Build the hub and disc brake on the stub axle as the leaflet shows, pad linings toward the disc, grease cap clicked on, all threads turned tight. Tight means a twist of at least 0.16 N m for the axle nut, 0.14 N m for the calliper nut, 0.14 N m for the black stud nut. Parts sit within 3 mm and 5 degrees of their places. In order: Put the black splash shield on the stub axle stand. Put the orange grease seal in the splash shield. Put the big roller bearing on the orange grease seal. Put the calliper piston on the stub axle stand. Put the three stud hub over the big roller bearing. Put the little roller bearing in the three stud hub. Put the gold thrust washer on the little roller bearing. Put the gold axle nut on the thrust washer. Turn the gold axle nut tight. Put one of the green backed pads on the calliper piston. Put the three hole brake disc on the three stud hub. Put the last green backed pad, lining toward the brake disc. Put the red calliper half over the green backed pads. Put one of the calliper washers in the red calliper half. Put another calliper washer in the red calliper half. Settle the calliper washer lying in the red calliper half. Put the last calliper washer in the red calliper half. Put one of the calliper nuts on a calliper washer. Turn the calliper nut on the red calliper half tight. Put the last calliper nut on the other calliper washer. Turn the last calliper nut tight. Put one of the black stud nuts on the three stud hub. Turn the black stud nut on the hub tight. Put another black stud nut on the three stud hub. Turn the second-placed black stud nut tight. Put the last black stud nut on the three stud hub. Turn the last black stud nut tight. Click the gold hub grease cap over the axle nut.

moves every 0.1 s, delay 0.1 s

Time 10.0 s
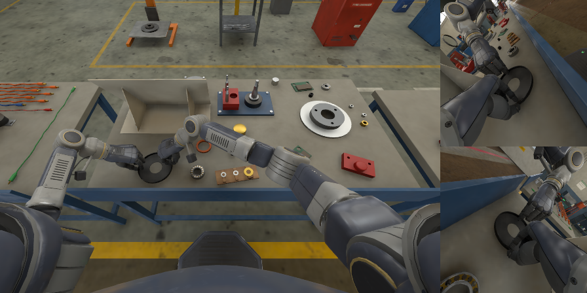C557 R448660332493600499402492483000t515539625i516556626m506544574r490540566l479539560e544605301 L416659326508600501402508480000t515462624i516442627m506456574r490460566l478461559e394610249 E500557

Rt501507498i501494498r500500499l500500499 Lt502486495i503517493m500500497r500500498l501500498
Rt502517493i503484493m500500497r500500497l500500498 L499504499t503476489i505526487r500500497
Rt503526487i505475486l501500497 Lt503474487i505524486m500500497r500500497l501499497
Rt503527486i505475486m500500497r500500497 Lt503474488i505524487m500500497r500500497
Rt503528487i505475487m500500497r500500497l501501497 Lt503475488m500500497r500500497l501500498
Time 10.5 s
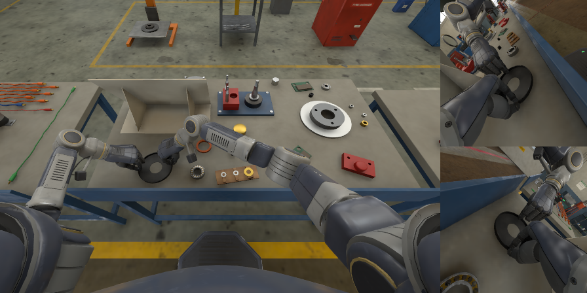C557 R449660332492600499402492483000t515542624i517552625m506544572r490540564l479539558e544605301 L416660326508600502402508480000t515459624i517449624m506456572r490460563l479461557e394610248 E500557

Rm500500497r500500497 Lm500500497r500500497l500500498
Rm500500497r500500497l500500498 Lm500500497r500500497l500500498
Rm500500497r500500497l500500498
Lm500500497r500499497l500499498
R501502499m500500497r500501497l500501498 L500502499
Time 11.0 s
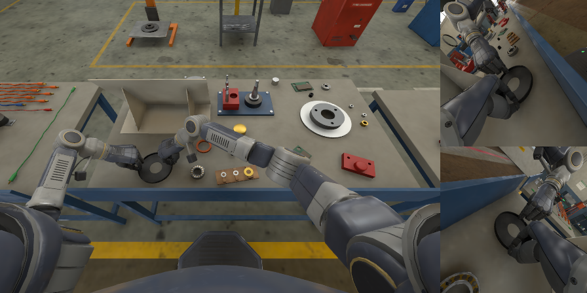C557 R449660332492600499402492484000t515543624i517553625m506544568r491540560l479540554e544605301 L415660326507600502402508480000t515459623i517449624m506456567r490460559l479460554e394610249 E500557

R502496499 L501496500m500500497l500499498
R505489500m500500497l500501498 L504489501500501501500
R512480504500501500500m500501498r499501499 L511480505m500499498r500499499l500499499e493493507
R520474507500502500500 L520474509500502500500
R528472511500502500500e521494506 L527472513500502500500
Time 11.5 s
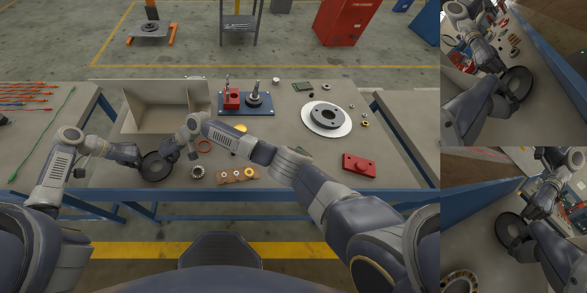C557 R451655333493600499402493484000t515543624i516553625m506544564r490541557l479541551e547605301 L418655327507600501402507481000t515459623i517449625m507456563r490459557l478459552e394609249 E500557

R532474514500502500500m500500499r500502499l500501500e523493505 L532474516500502500500r499499499
R534477516500502500500e522494504 L534477518500502500500
R535478516 L534478518501502500500
R535479516500502499500 L534479518501502500500
R535479516500502499500 L535479518500502500500
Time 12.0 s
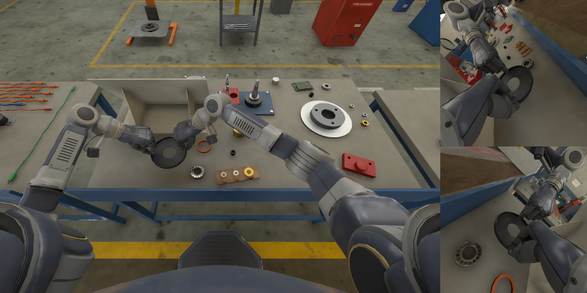C557 R467642341493600499401492488000t515543624i516553625m506545563r490543556l478542551e559602303 L434642336507600501401507485000t515459623i517449625m506455563r490457556l478458551e392605261 E500557

R536479516500502500500 L535479518500502500500
R536480516500502500500 L535479519500502500500e506486533
R536480515500503500500 L535480519501503500500e507484534
R535480515500503500500 L535480519501503500500e510484534
R535480516 L535479518500502500500
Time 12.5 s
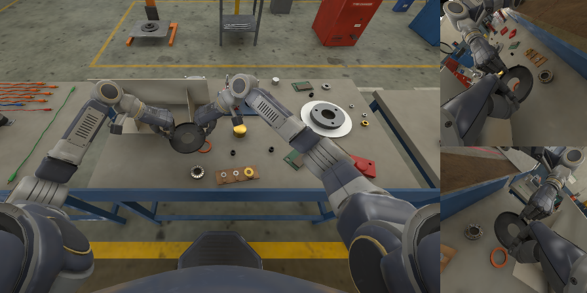C557 R486631350493600499401493492000t515543624i516553625m506545563r490543556l478542551e569599303 L452632347507600501401507489000t515459623i517449625m506455563r490457556l478458551e395599278 E500557

R535479516500502499500e515486504 L535479518500502500500
R535479515500503499500e515486503 L535480518501503500500
R535480515e513486503 L535480518
R535480516500502500500e511486503 L535479518500502500500
R535479516500502500500e511484504 L535479518500502500500
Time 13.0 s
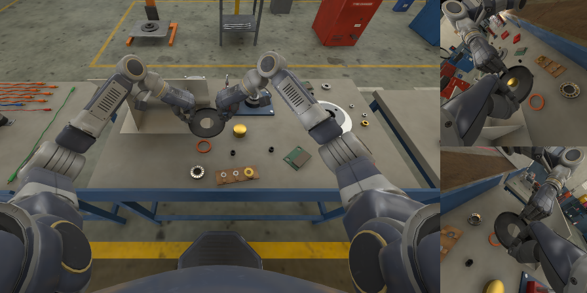C557 R505621359493600500400493497000t515543624i516553625m506545563r490543556l478542551e578593304 L471621357507600500400507493000t515459623i517449625m506455563r490457556l478458551e403590295 E500557

R535479516500502500500 L535479518501502500500
R534480515500502500500 L534480517501502500500
R532481514 L532481516
R527483512500501499500 L528483514501501500500
R520487509 L520487510
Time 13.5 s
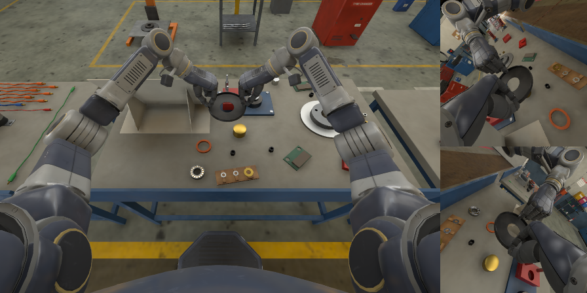C557 R523610368492600500400492500000t515543624i516553625m506545563r490543556l478542551e583586305 L489610368507600500400507497000t515459623i517449625m506455563r490457556l478458551e418580309 E500557

R514491506 L514491506500501500500
R507495502 L506495502
L501497500
hold
hold
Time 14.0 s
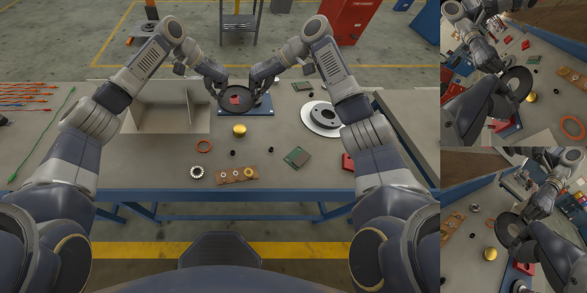C557 R530607372493600500400493501000t515543624i516553625m506545563r490543556l478542551e584582307 L496606372507600500400506498000t515459623i517449625m506455563r490457556l478458551e425576313 E500557

hold
hold
R499499498 L499500498
R498499498
hold
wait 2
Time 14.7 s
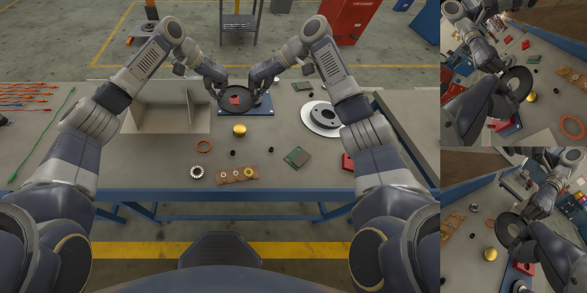C557 R530607372493600500400493501000t515543624i516553625m506545563r490543556l478542551e584582307 L496607372507600500400507498000t515459623i517449625m506455563r490457556l478458551e425576313 E500557

B500497500
B500488500
B500475501
B500463501
B501452501
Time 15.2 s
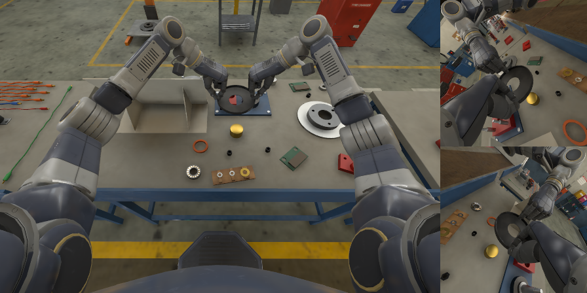C557 R530606372494600500400494501000t515543624i516553625m506545563r490543556l478542551e584582307 L497607372507600500400507498000t515459623i517449624m506455563r490457556l478458551e425576313 E500557

B501445501
B501441501
R499499499 B500441501
B501443502
B501449502
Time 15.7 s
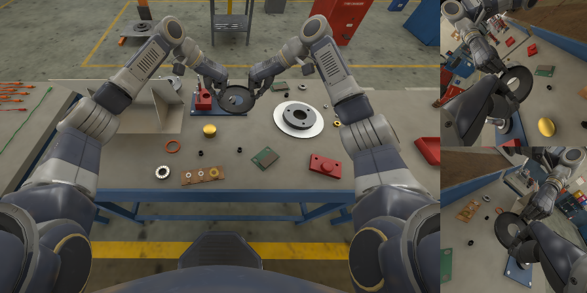C557 R529607372493600500400493501000t515543624i516553625m506545563r490543556l478542551e580582306 L496607371506600500400506498000t515459623i517449624m506455563r490457556l478458551e421576313 E500557

B500456501
L497499499 B500467500
B500479500
B500491500
hold
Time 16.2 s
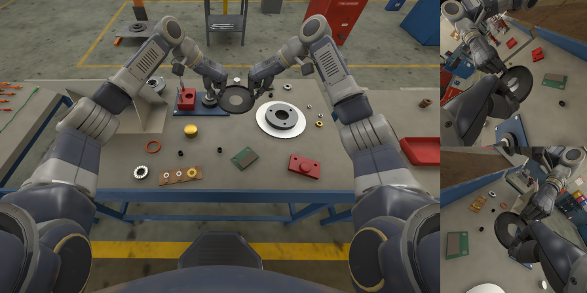C557 R529607372493600500400493501000t515543624i516553625m506545563r490543556l478542551e581582307 L495607372506600500400506498000t515459623i517449625m506455563r490457556l478458551e422576313 E500557

hold
hold
hold
hold
hold
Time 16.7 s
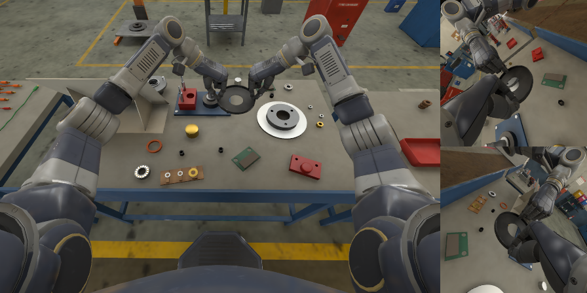C557 R530607372493600500400493501000t515543624i516553625m506545563r490543556l478542551e584582307 L496607372507600500400507498000t515459623i517449625m506455563r490457556l478458551e425576313 E500557

hold
hold
R499506498t504527487 L499506498
R500514498 L500514498
R500524499 L500524499
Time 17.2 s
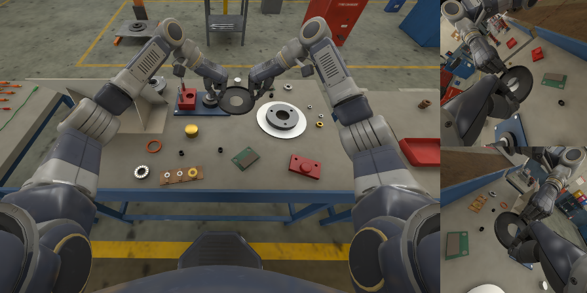C557 R530609372493600500400493501000t515543624i516553625m506545563r490543556l478542551e584582307 L496609371507600500400507498000t515459623i517449625m506455563r490457556l478458551e425576313 E500557

R500532499 L500532499
R499539499 L499539499
R499542499500500500500 L499543499e506516496
R499543499 L499544499e506514496
R499543499500500500500 L500543498499500500500
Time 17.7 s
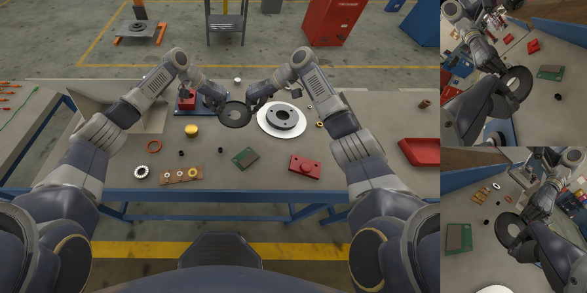C557 R530629372493600499400493501000t515543624i516553625m506545563r490543556l478542551e582591303 L496629372507600500400507498000t515459623i517449625m506455563r490457556l478458551e426585310 E500557

R499544499 L500543498
R499543499e490508500 L499543499
R499539499500500500500 L500540499
R500534499 L500535499
R500526498 L500526498
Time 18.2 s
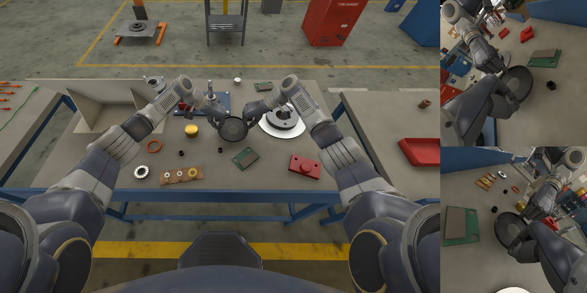C557 R530652372493600499400493501000t515543624i516553625m506545563r490543556l478542551e577597302 L496652372507600498400507498000t515459623i517449624m506455563r490457556l478458551e432593307 E500557

R499518498500500500500 L499517498
R499508498 L499508498
hold
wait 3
R500498499 L500498499
hold
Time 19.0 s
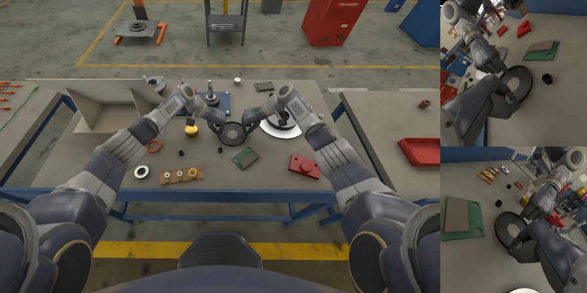C557 R529659372493600499400493501000t515543624i516553625m506545563r490543556l478542551e574599302 L496659372507600499400507498000t515459623i517449624m506455563r490457556l478458551e435596307 E500557

hold
L500498498
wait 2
Rt502514494i502487494 Lt502487495i503513495
Rt500499500i500499500 Lt500501500i500501500
Rt500499500i500502500 Lt499502500i499499500
Rt500498500i500503500 Lt499502500i498498499
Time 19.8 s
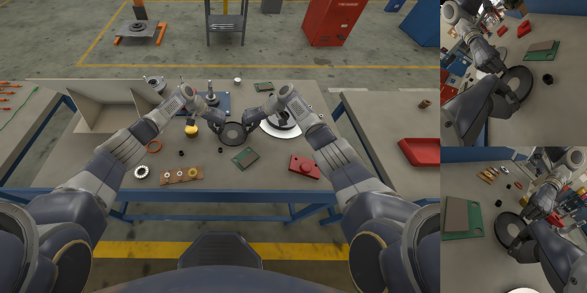C557 R530659372493600499400493501000t515542624i516554625m506545563r490543556l478542551e574599302 L496659372507600499400507498000t516460624i519448625m506455563r490457556l478458551e435595307 E500557

Rt500497500i499503500 L500499499t500503499i499497499
Rt500491500i499508500m500500502r500499502l500499501 Lt500506500i499493500m500500502r500501502l500501501
Ri499506500m500497504r500496504l501498505 Li499492501m500503504r501503503l501502505
Rm500500505r500499505l500499503 Lt500504501i499494501m500501507r500502506l500501503
Rm500500504r500499503l501498505 Lm500500504r500501504l501502503
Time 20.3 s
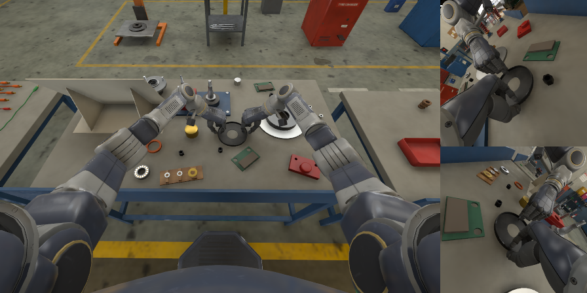C557 R529659372493600499400493501003t515534625i516561625m507544565r490542558l478541553e574598302 L496659372507600499400507498003t515466624i516441625m507456565r490459558l478459553e436595307 E500557

Rm500502505r500501504l500499504 L499499498m500500503r500500503l501502503
R500494499m500500506 L499495498t500501500m500500502r500500502
R500486498r500501503l500500502 L499487498m500500502r500500502
R499477498m500499503r500500502 L500477498i500499500m500500502r500500502l500500502
R499470498l501500501 L500469498m500500502r500500502e491489505
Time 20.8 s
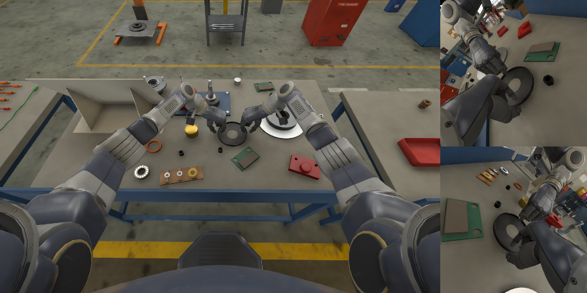C557 R530656372493600499400493501006t515532625i515562625m507544573r490541564l478539559e575598302 L496657372507600499400506498006t515469624i516438625m507457570r490460563l479462557e434595307 E500557

R500467499r500499501 L499467498m500500502r500500502
R500470498r500499501 L499470499m500500502l500499501
R500480498 L500480499
R500491499 L500490499m499499501
hold
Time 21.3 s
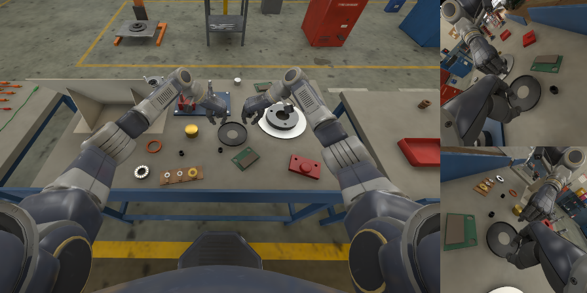C557 R530642372493600499400493501006t515532625i515562625m507543574r490540566l479539559e578596302 L496642372506600499400506498007t515469624i516437625m507457573r490460566l478461560e430591308 E500557

R499499499
hold
R503497495500501500500e506499498 L496498496
R508493488500503500500 L490495491500499500500
R517488479500506499500 L480491485500496501500
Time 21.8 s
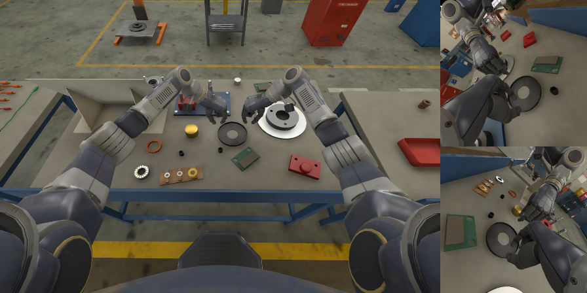C557 R530641372493600499400493502006t515532625i515562625m507543574r490540566l479539559e580595302 L495641372507600499400507498007t515469624i516437625m506456574r490460566l478461560e429591308 E500557

R526482469500510499500 L470487478500493501500
R533478460500515499500 L462484471500490501500e456510472
R536475455499518498500 L456481467499488501500e454509466
R538473454499520498500 L453480465499486501500e458510461
R539473454499522498500 L452480465499485501500e463510457
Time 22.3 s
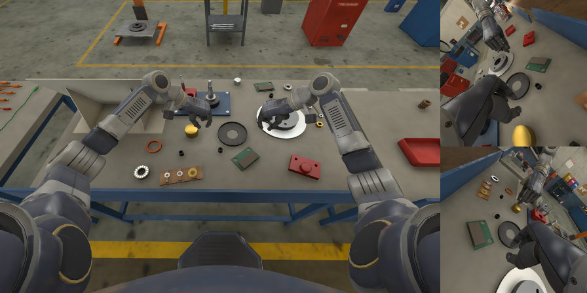C557 R545631355495600500403495524006t515532625i515562625m507543574r490540566l479539559e594605282 L478634360505600500402505483007t515469624i516437625m506456574r490460566l478461560e408596295 E500557

R539473454499522498500 L453480466499484501500e468508456
R540473454499521498500 L453480466499483502500
R538474455498519498500 L452480466499483502500
R535476459498517498500e507501469 L452480466499484502500
R529480466499512498500e509496474 L452480466499485501500
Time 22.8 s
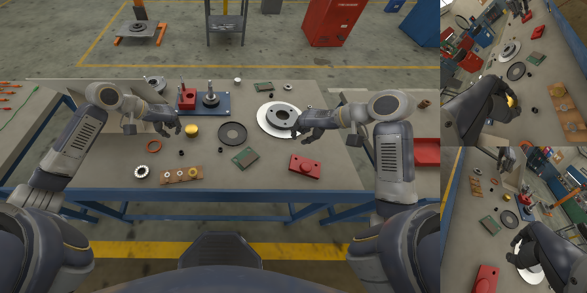C557 R566617331498600501420498560006t515532625i515562625m507543574r490540566l479539559e600612258 L453623342503600501411503454007t515469624i516437625m506456574r490460566l478461560e392601270 E500557

R521485476499507499500e512491479 L452480466499485501500
R512491486499504499500e511491487 L454481468499487502500
R505497494e506495495 L459483471499490502500
L467486477499493501500
L476490484499495500500
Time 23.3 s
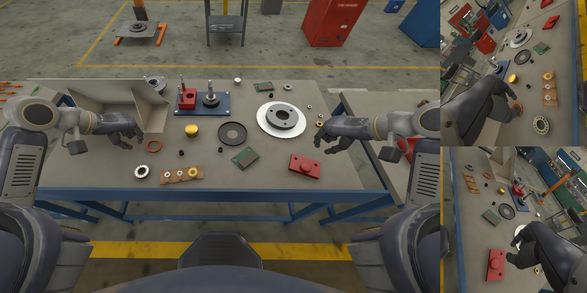C557 R576610320500600500429500571006t515532625i515562625m507543574r490540566l479539559e604610248 L428613324501600501426501433007t515469624i516437625m506456574r490460566l478461560e387602247 E500557

L486494490500497500500
L494497495
R501499499
hold
hold
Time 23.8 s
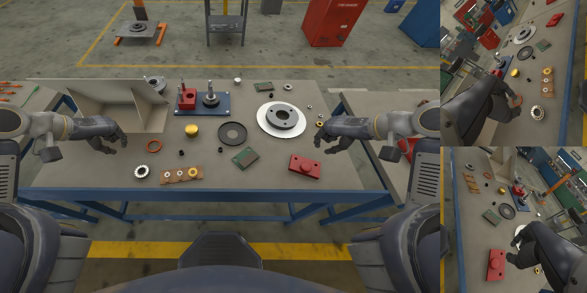C557 R576610320500600500429500570006t515532625i515562625m507543574r490540566l479539559e604610248 L421610320500600501430501429007t515469624i516437625m506456574r490460566l478461560e387602241 E500557

hold
hold
L500500499
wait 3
L500500499 B497500500
B487500500
B473500500
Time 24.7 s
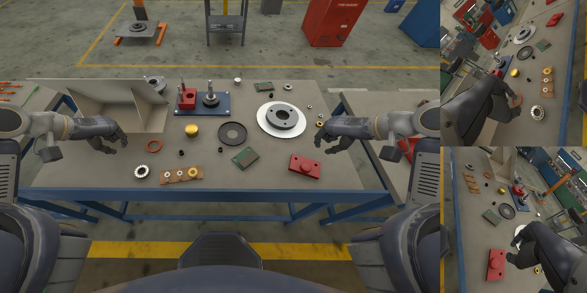C557 R576610320500600500429500570006t515532625i515562625m507543574r490540566l479539559e604610248 L421611320500600500430500429007t515469624i516437625m506456574r490460566l478461560e387602241 E500557

B460500500
B450500499
B443500499
B439501500
B440501500
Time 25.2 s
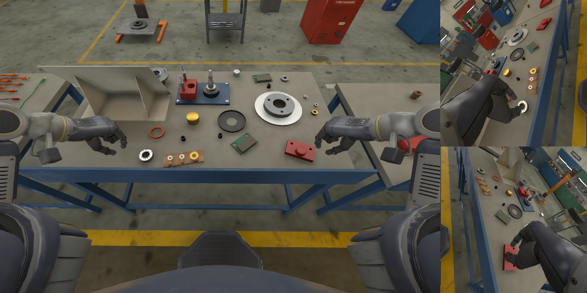C557 R576610320500600500429500570006t515532625i515562625m507543574r490540566l479539559e604610247 L421610319500600501430501429007t515469624i516437625m506456574r490460566l478461560e387602240 E500557

B444500500
B451500499
B460500500
B472500500
B485500500
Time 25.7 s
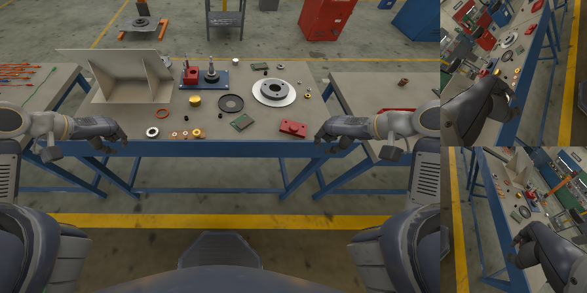C557 R576610321500600500429500570006t515532625i515562625m507543574r490540566l479539559e604610250 L421610320500600501430501429007t515469624i516437625m506456574r490460566l478461560e387602243 E500557

B497501501
B503502506
L500501503499500500500 B505504514
L499500500 B505507521
B507510527
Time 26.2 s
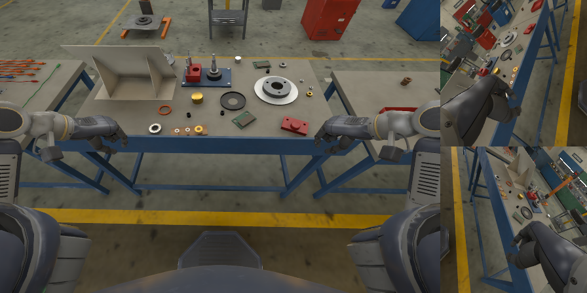C557 R576611320500600500429500570006t515532625i515562625m507543574r490540566l479539559e604610247 L421611320500600500430500429007t515469624i516437625m506456574r490460566l478461560e386602241 E500557

B508512533
B510514540
B511516546
B513518551
B515519556
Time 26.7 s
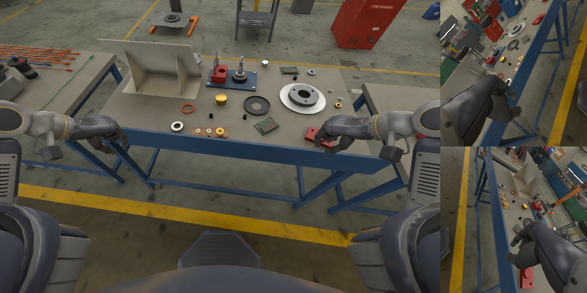C557 R576610321500600500429500570006t515532625i515562625m507543574r490540566l479539559e604610248 L421611320500600500430500429007t515469624i516437625m506456574r490460566l478461560e386602242 E500557

B516521561
B516523566
B517525570
B518526574
B519527577
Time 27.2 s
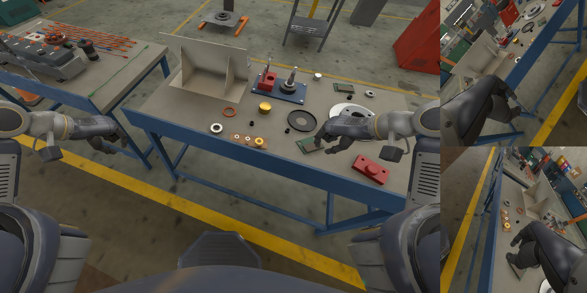C557 R576610320500600500429500570006t515532625i515562625m507543574r490540566l479539559e604610248 L421611320500600500430500429007t515469624i516437625m506456574r490460566l478461560e386602241 E500557

B520528579
B520529581
B520530583
B521530584
B521530584
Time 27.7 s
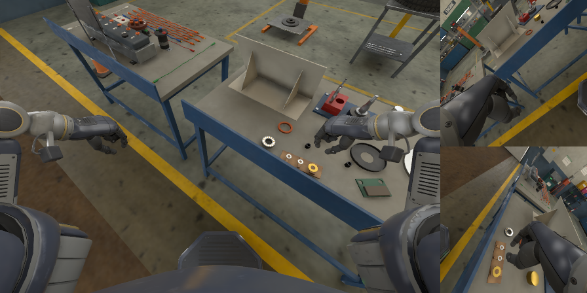C557 R576610320500600500429500570006t515532625i515562625m507543574r490540566l479539559e604610248 L421611320500600500430500429007t515469624i516437625m506456574r490460566l478461560e386602241 E500557

B521530584
B520530584
B520529583
B520529581
B519528578
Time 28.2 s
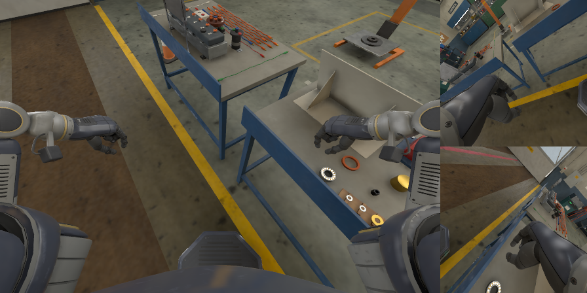C557 R576610320500600500429500570006t515532625i515562625m507543574r490540566l479539559e604610247 L421611319500600500430500429007t515469624i516437625m506456574r490460566l478461560e387602241 E500557

B518527576
B518525573
B518524569
B516522564
B515521559
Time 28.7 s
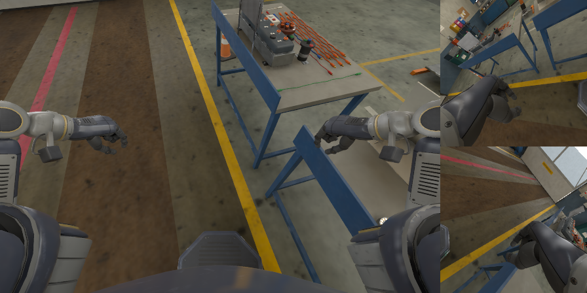C557 R576610320500600500429500570006t515532625i515562625m507543574r490540566l479539559e605610248 L421611320500600500430500429007t515469624i516437625m506456574r490460566l478461560e387602241 E500557

B514519555
B513517550
B511515544
B510513537
B508511531
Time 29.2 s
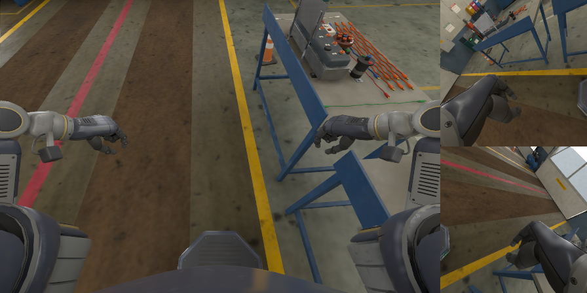C557 R576610320501600500429500570006t515532625i515562625m507543574r490540566l479539559e605610248 L421611319500600500430500429007t515469624i516437625m506456574r490460566l478461560e387602241 E500557

B507509525
B505506519
B503504512
hold
B502500500
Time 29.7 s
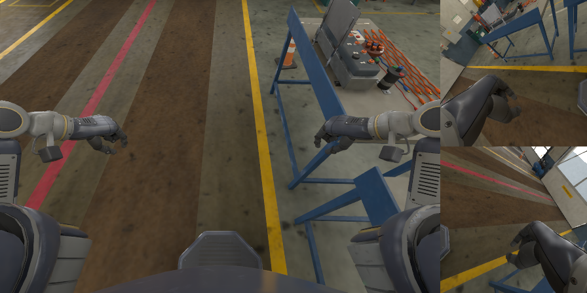C557 R576610320501600500429500570006t515532625i515562625m507543574r490540566l479539559e605610248 L421611320501600500430500429007t515469624i516437625m506456574r490460566l478461560e387602241 E500557

B504500499
B508500500
B512500500
B516500500
B519500500
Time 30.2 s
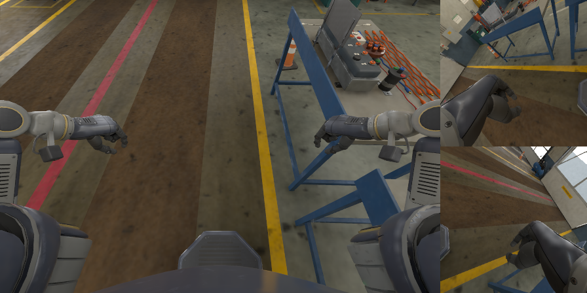C557 R576610321500600500429500570006t515532625i515562625m507543574r490540566l479539559e604610249 L421611320500600500430500429007t515469624i516437625m506456574r490460566l478461560e387602242 E500557

B522500500
B526500500
B529500500
B532500500
B535500500
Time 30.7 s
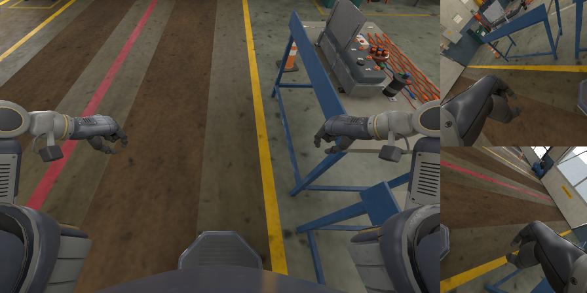C557 R576610321500600500429500570006t515532625i515562625m507543574r490540566l479539559e604610249 L421611320500600500430500429007t515469624i516437625m506456574r490460566l478461560e387602242 E500557

B538500500
B541500500
B543500500
B546500500
B549500500
